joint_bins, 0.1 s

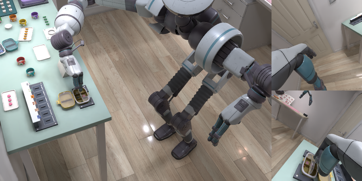R joints 109 68 -77 115 118 -44 -43, 662 -170 866, 8 30 -95, 25 92 31, 0, tips 29 54 100, 26 60 154, 8 54 93. L joints -10 71 92 132 94 -98 24, 420 512 1088, 0 0 -100, -100 0 0, 119, tips 21 14 152, 30 -130 154, 6 -130 154. Torso joints 287. Base. Camera 1146 822 2066, -44 -50 -74, -79 62 4

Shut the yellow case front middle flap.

127 128 128 129 128 128 128 0 128 128 128 128 128 128 128 128 128 128 128 128 128 128 128 128 255 128 128 128 128 128 128 128 128 128 128 128 128 128
